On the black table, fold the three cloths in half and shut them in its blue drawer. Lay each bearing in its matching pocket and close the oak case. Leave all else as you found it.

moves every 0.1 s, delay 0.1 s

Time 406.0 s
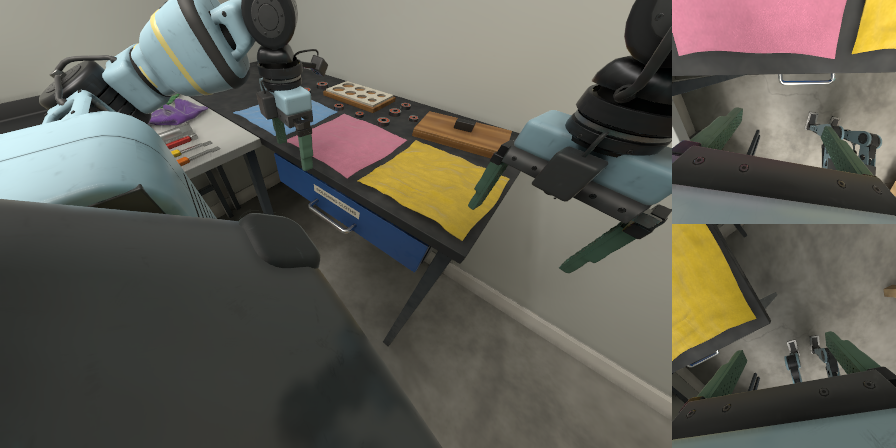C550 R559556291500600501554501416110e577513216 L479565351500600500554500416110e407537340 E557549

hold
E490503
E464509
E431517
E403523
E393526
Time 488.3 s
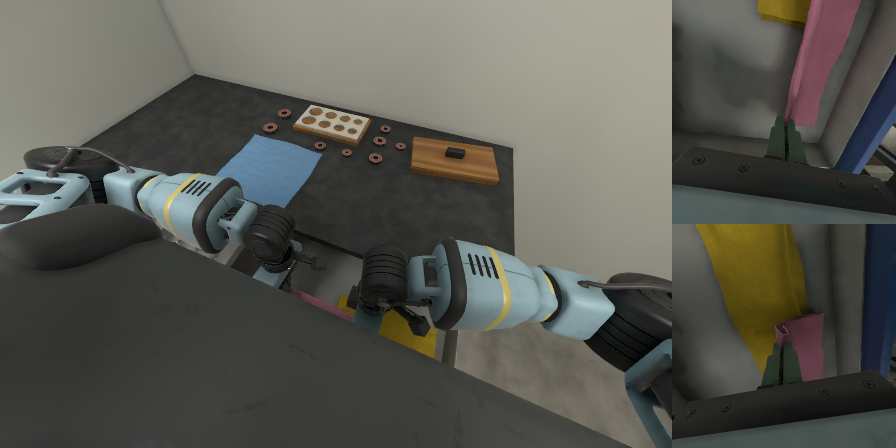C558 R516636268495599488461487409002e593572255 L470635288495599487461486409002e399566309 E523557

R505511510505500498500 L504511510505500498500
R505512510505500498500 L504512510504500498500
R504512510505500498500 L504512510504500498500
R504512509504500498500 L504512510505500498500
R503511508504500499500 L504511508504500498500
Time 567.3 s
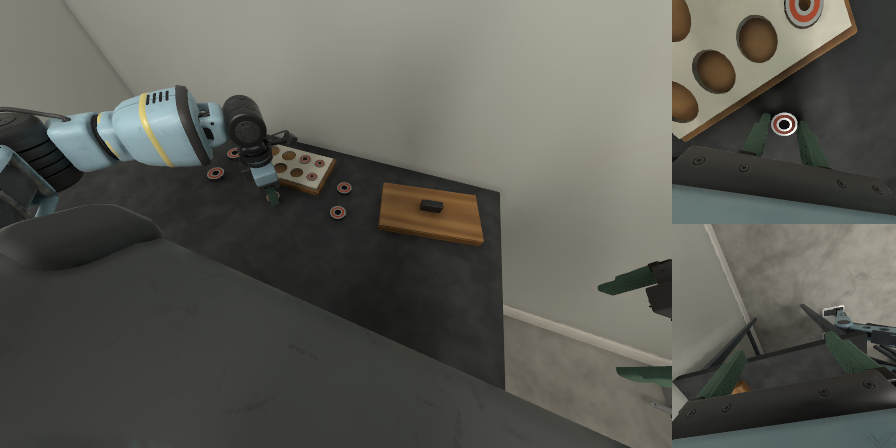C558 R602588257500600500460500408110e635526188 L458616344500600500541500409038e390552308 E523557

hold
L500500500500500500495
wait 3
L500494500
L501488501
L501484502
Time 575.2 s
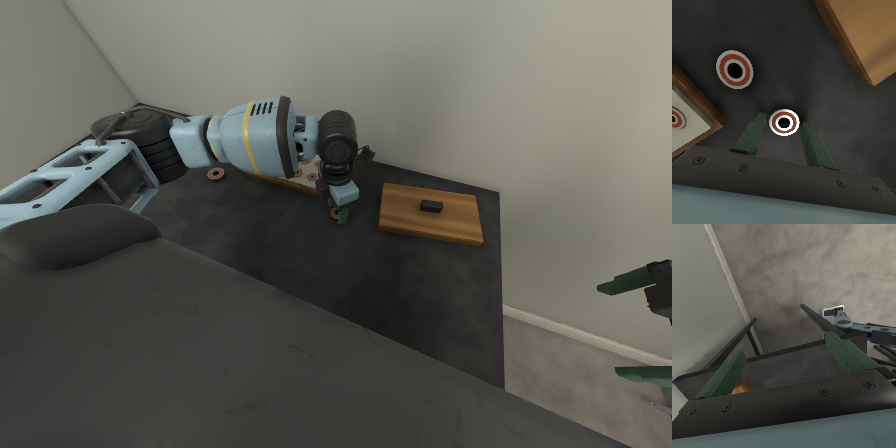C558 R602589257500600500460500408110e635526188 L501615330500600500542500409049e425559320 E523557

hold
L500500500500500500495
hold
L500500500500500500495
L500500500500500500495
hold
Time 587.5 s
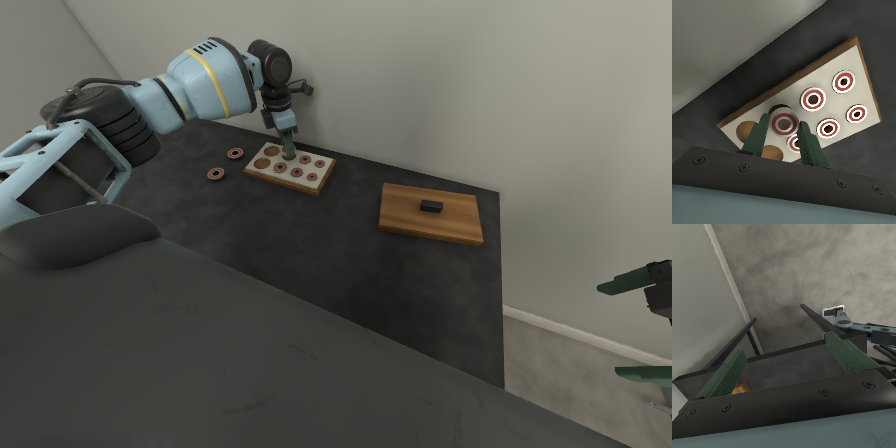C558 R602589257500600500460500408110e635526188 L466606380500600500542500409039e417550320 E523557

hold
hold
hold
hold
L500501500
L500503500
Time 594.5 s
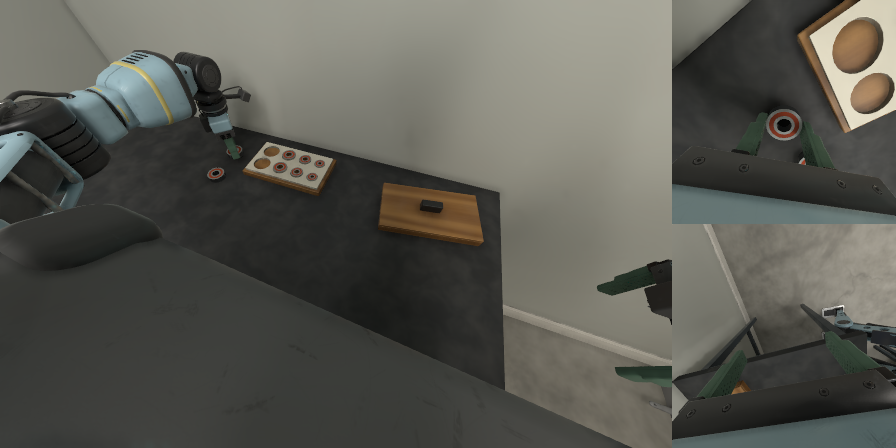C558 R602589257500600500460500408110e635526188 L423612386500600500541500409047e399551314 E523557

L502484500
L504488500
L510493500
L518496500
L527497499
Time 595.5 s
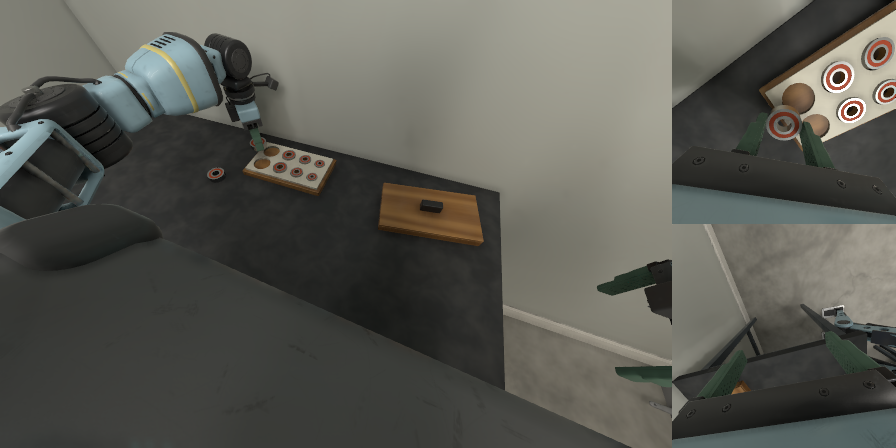C558 R602589257500600500460500408110e635526188 L445605386500600500541500409047e407548318 E523557

L514501500
L509504500
L505505500
L503505500
hold
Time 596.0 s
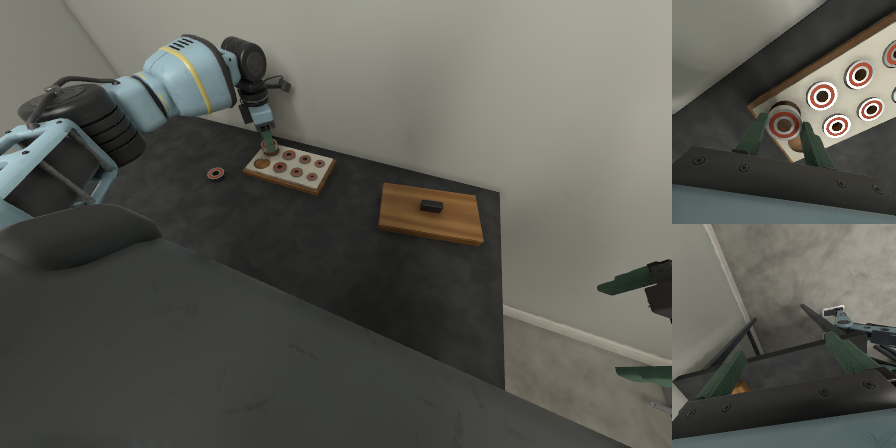C558 R602589257500600500460500408110e635526188 L451606385500600500541500409047e412549319 E523557

hold
L500500500
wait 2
L500501500
L501502500
L501504500
L500504499
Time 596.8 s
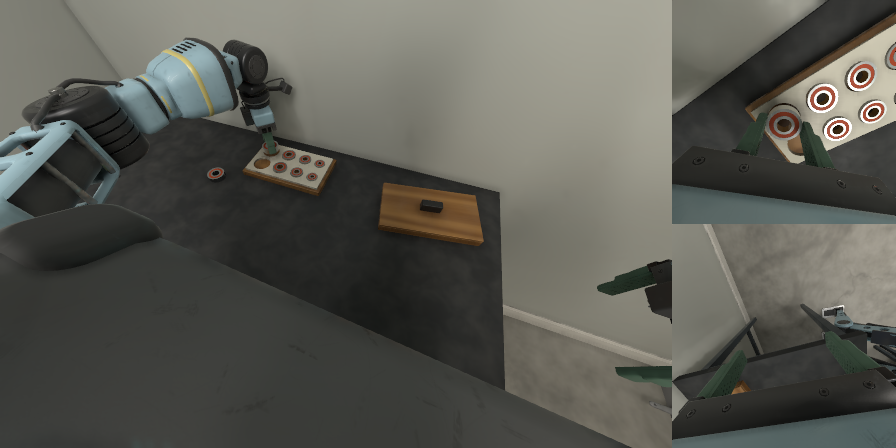C558 R602589257500600500460500408110e635526188 L452608385500600500541500409047e413550319 E523557

L500504499
L500504500
L500504500
L500503500
L500502500
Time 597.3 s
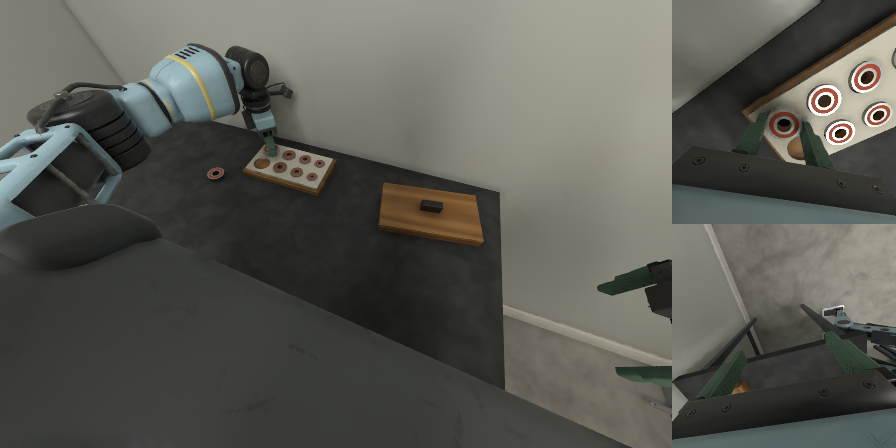C558 R602589257500600500460500408110e635526188 L452610385500600500541500409047e413551319 E523557

L500502500
hold
hold
hold
L500500500500500500510
L500500500500500500506
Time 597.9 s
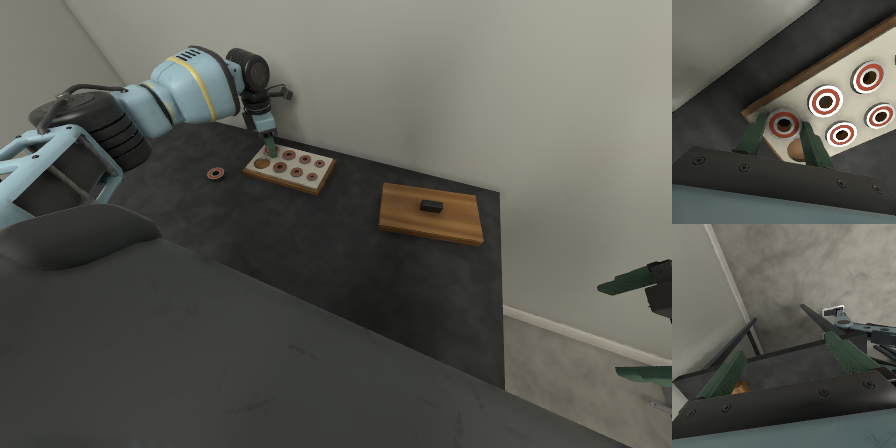C558 R602589257500600500460500408110e635526188 L452611385500600500541500409047e413551319 E523557

hold
hold
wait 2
L499495500
L499491500
L499489500
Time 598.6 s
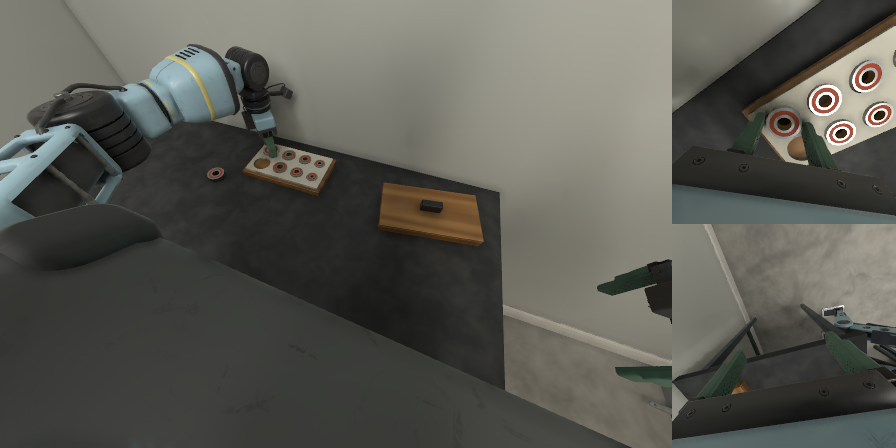C558 R602589257500600500460500408110e635526188 L452610385500600500541500409053e413551319 E523557

L498491498
L493494496
L488497494
L480499490
L474499485500500500503
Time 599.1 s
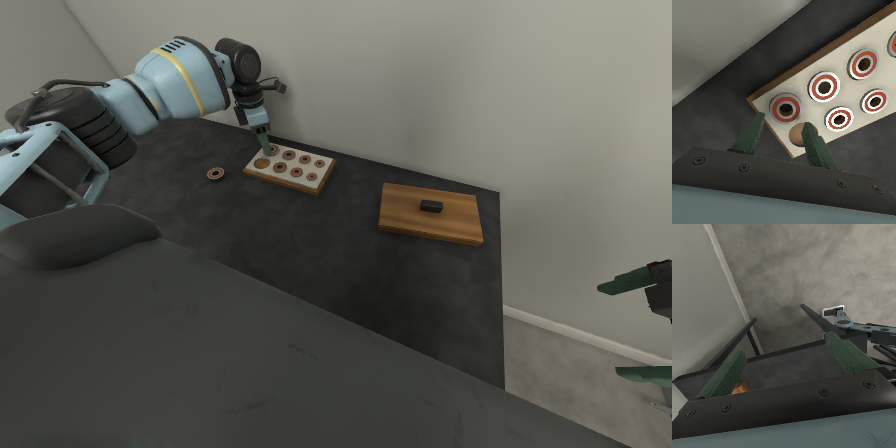C558 R602589257500600500460500408110e635526188 L448606383500600500541500409053e409550318 E523557

L468499482
L465498481e465494482
L464499480
L464499480
L466500481
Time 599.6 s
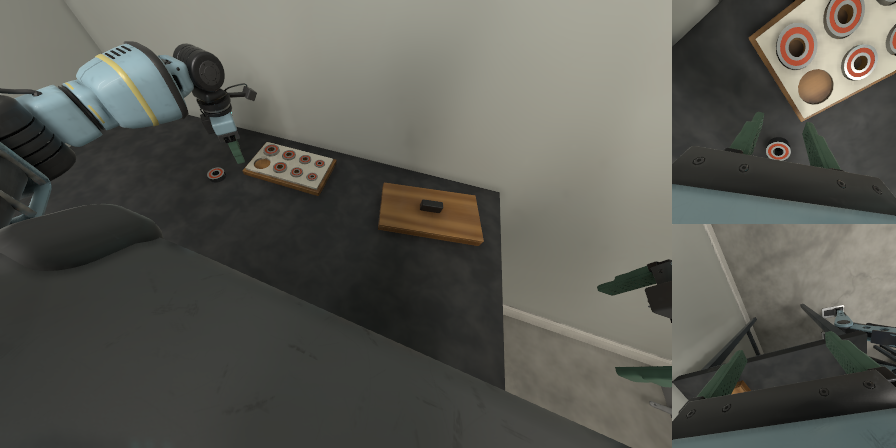C558 R602589257500600500460500408110e635526188 L429606373500600500541500409056e391548309 E523557

L470499483500500500503
L476499486
L482500490
L489503494
L494505496
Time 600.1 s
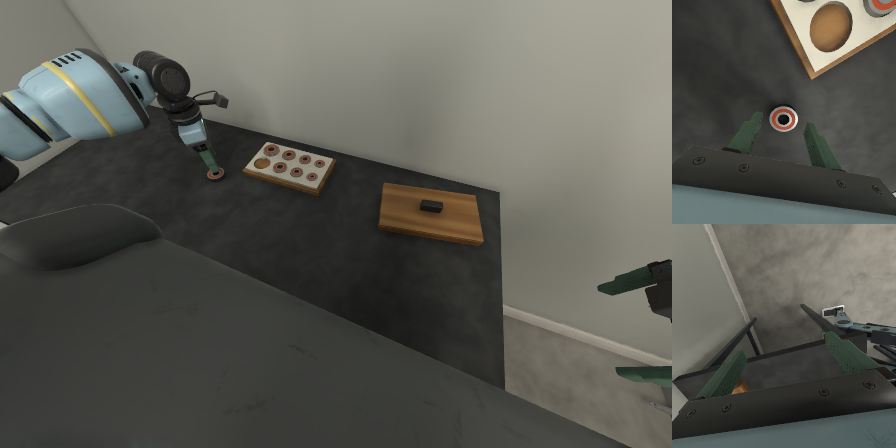C558 R602588257500600500460500408110e635526188 L416606366500600500541500409059e378546299 E523557

L495507498
L497507499
L499505499
hold
hold
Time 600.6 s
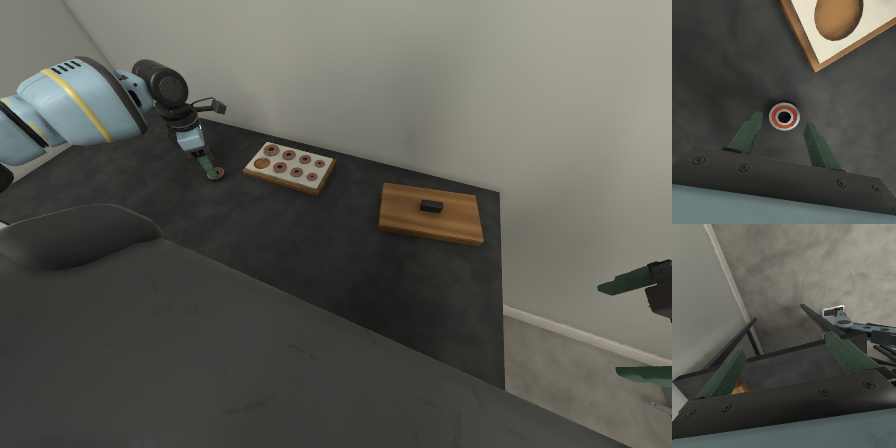C558 R602588257500600500460500408110e635526188 L414609365500600500541500409059e377546298 E523557

hold
L500504500
L500508500
L499512500
L499513499500500500497
L500511499
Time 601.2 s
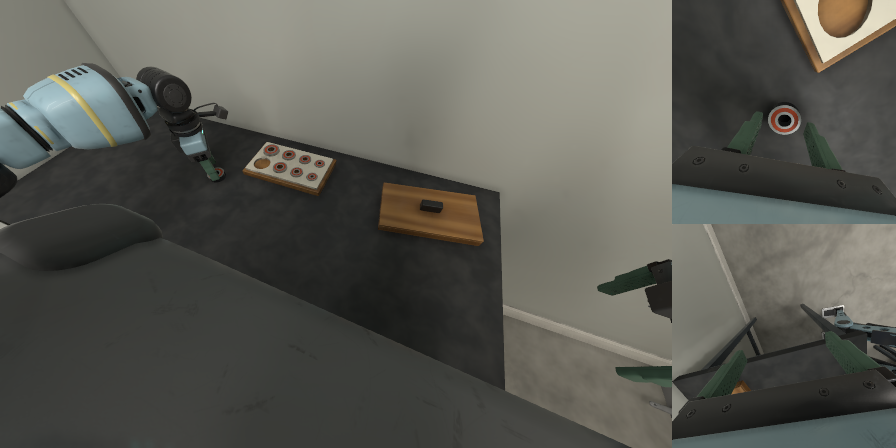C558 R602589257500600500460500408110e635526188 L414613365500600500541500409059e377547298 E523557

L500507500
L500504500
hold
hold
L500500500500500500495
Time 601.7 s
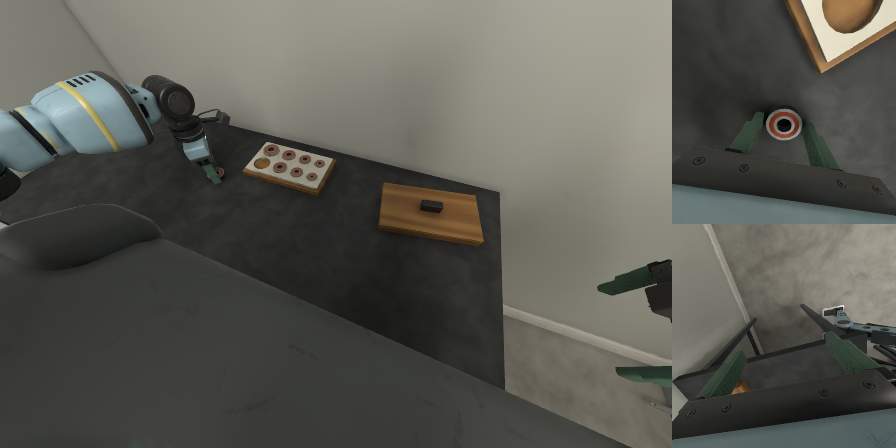C558 R602588257500600500460500408110e635526188 L414615364500600500541500409056e377548298 E523557

hold
L500500500500500500495
hold
L500499500500500500495
hold
hold
L500500500
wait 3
L501494500
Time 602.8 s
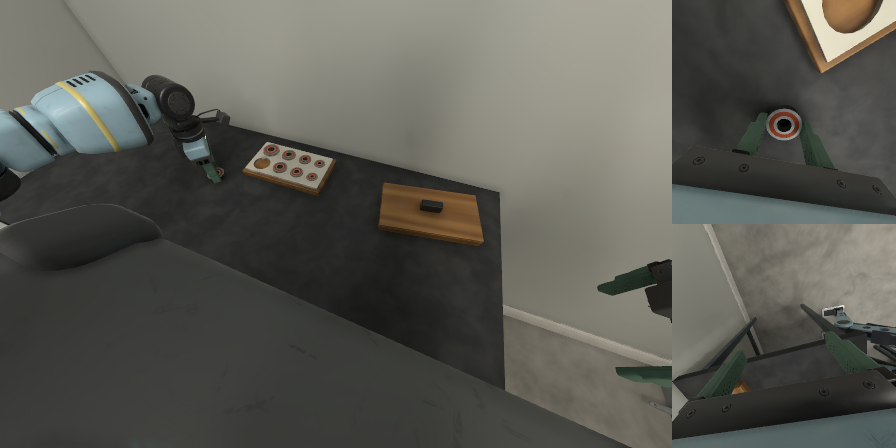C558 R602588257500600500460500408110e635526188 L414615364500600500541500409046e377548298 E523557

L501488500
L501484501
L502482501
L503484501
L504488501
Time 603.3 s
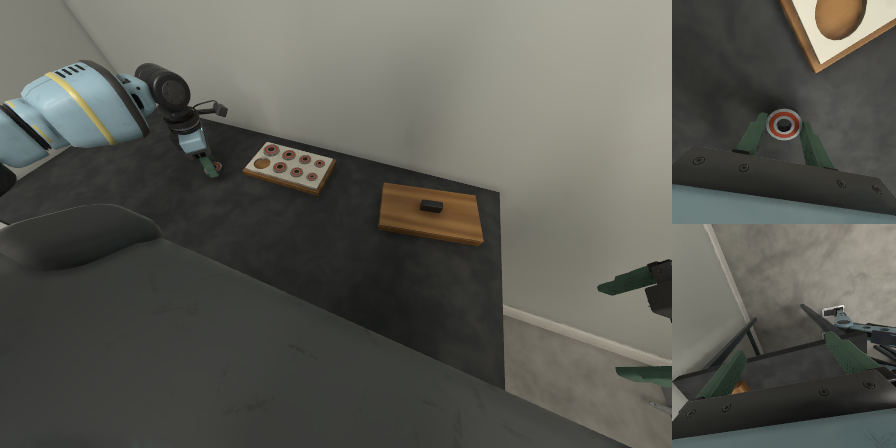C558 R602588257500600500460500408110e635526188 L415609365500600500541500409046e377547298 E523557

L509493502
L515496504e507497507
L522498506
L528498507
L533499508
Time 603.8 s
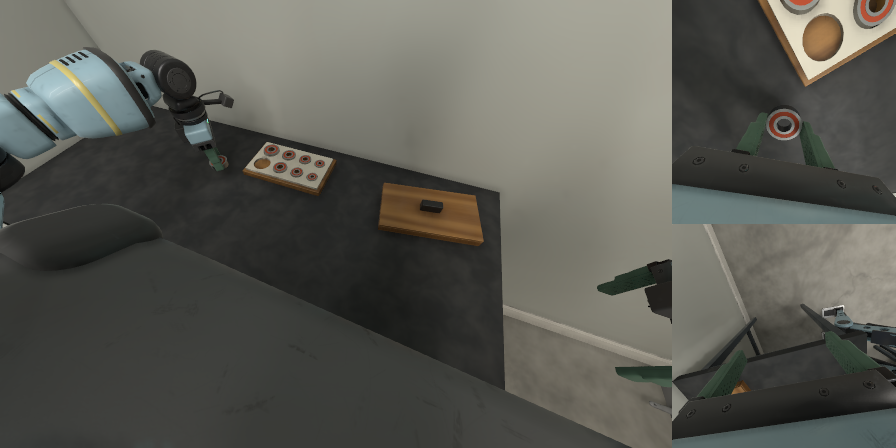C558 R602589257500600500460500408110e635526188 L421605366500600500541500409046e380546301 E523557

L536499509
L535499509
L532499508
L527499506
L520500505500500499500
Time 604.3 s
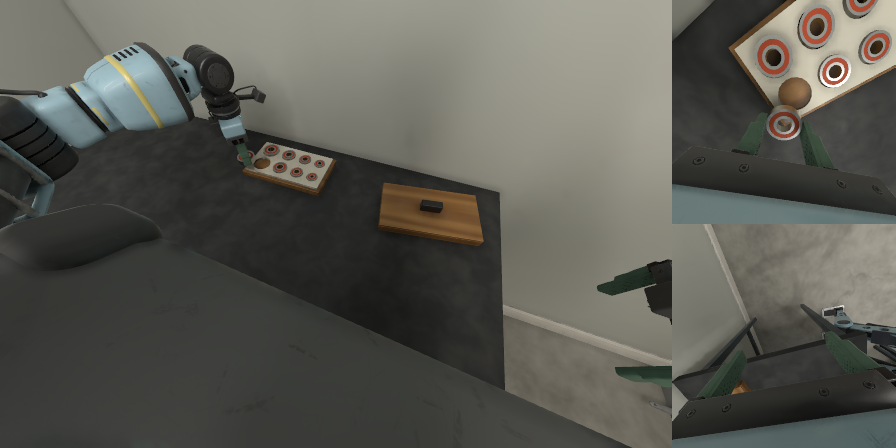C558 R602589257500600500460500408110e635526188 L439605371499600500541500409046e392548310 E523557

L513502503
L508504502
L504505501
L503504500
L502503500
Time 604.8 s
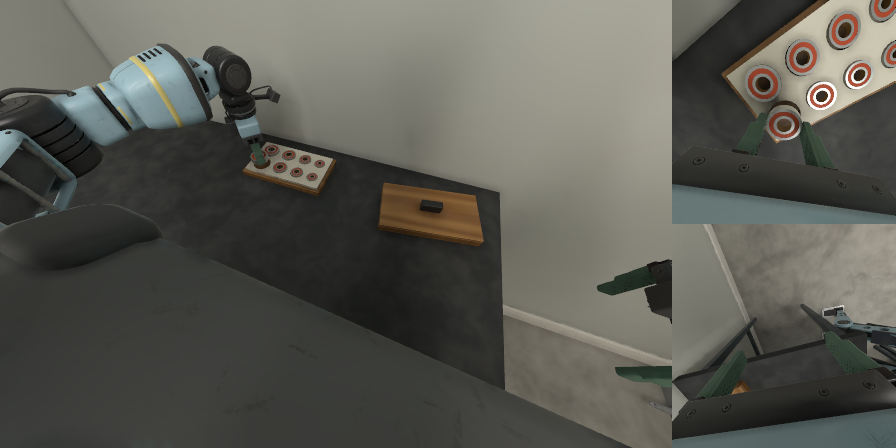C558 R602589257500600500460500408110e635526188 L446606372500600500541500409046e397550313 E523557

hold
hold
hold
L499501500
L499502500
L500503500
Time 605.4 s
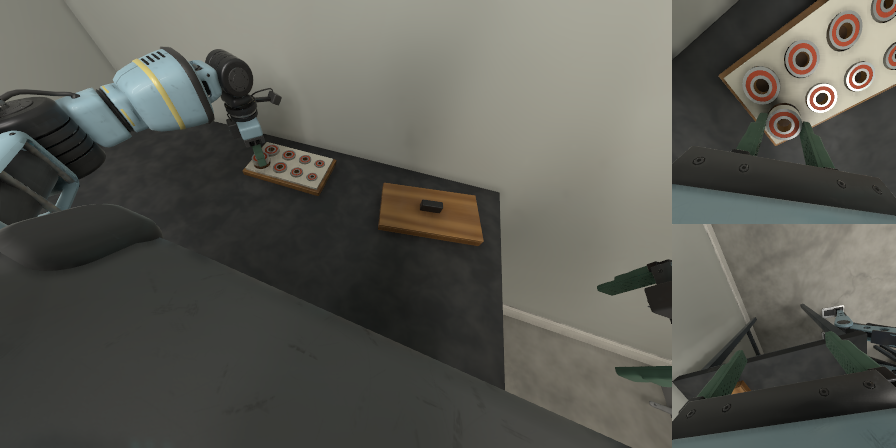C558 R602589257500600500460500408110e635526188 L447608372500600500541500409046e398550313 E523557

L500504500
L500504500
L500504500
L500504499
L500504499
